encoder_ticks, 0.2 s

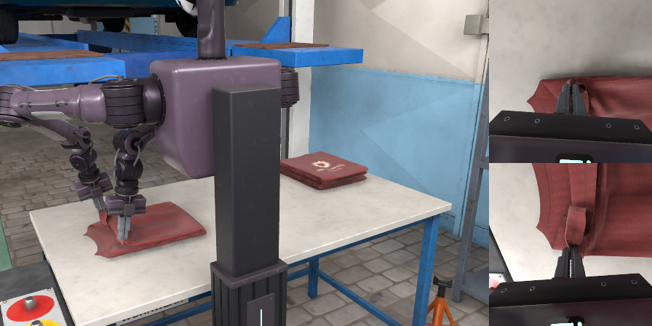R joints 82 -20 -114 83 -58 -7 13, 290 198 62, 0 16 -99, -1 -99 -16, 2. L joints 88 49 -118 95 -43 -3 -45, 517 203 65, 19 -22 -96, -3 -97 22, 3. Torso joints 817. Base. Camera -969 537 681, 81 -50 -30, -52 -85 0
2986,1825,748,2993,1384,1970,2193,2,3049,2600,702,3133,1557,2011,1531,3,817,0,0,2048

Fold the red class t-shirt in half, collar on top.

2948,1829,748,2972,1390,1940,2163,0,3030,2606,695,3117,1584,2017,1511,1,816,0,0,2048
